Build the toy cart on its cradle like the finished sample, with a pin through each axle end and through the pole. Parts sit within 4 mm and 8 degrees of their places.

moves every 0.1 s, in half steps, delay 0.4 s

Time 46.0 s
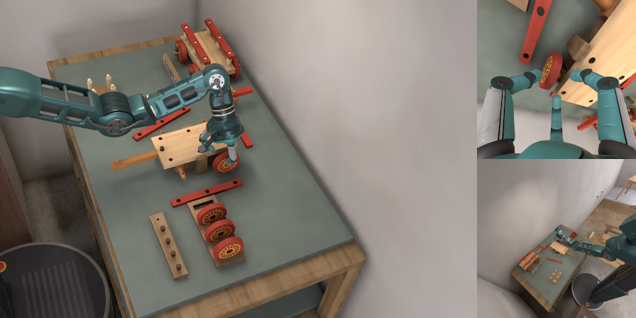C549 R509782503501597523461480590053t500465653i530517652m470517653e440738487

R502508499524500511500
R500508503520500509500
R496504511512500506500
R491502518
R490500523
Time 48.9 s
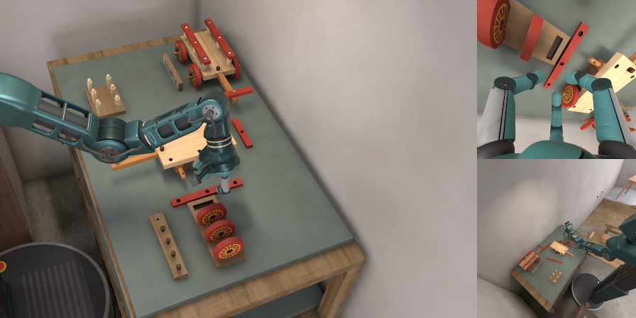C549 R502775467495598517460482590037t500470652i522513652m478513652e438744469

R500500500t500504500i496498499m504498499
Rt500499502i504502502m496502502
Rt500500501
Rm496502501
R500508500
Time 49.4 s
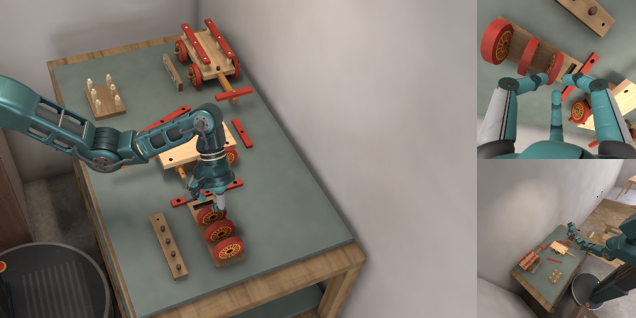C549 R501777457497600508460491591027t500475652i518510651m482510651e436747468

R502522499
R503534497t500506500i495497500m504498500
R503538497
R502530499t500506500i495497500m504498500
Rt500506500i495497500m504498500
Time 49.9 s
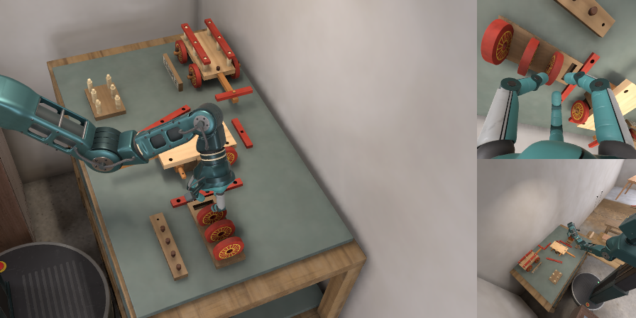C549 R501778457496600508460491591032t500475653i521512653m479512652e436748468

Rt500500499i500500499m504498500
Rt500500499m505497500
Rm505497499
R500500500m505497499
Rt500505498i495497498m504497497
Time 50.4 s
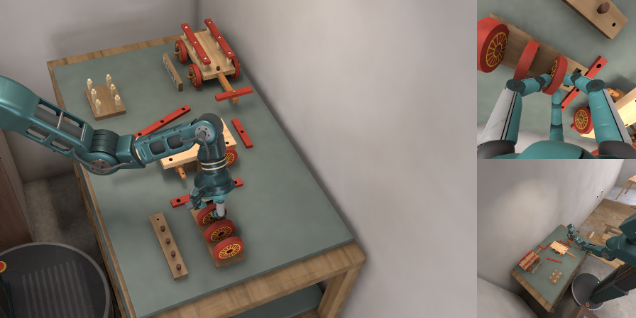C549 R501785457496600508460491591021t500481654i516509653m483510653e435749467

Rt500510496i490494496m509495495
Rt500513494i487492493m512493492
R501488502t500513494i490494495m511493494
R501468502502500499500i494496496m509494495
R512458521508508491500i495496497m507495496
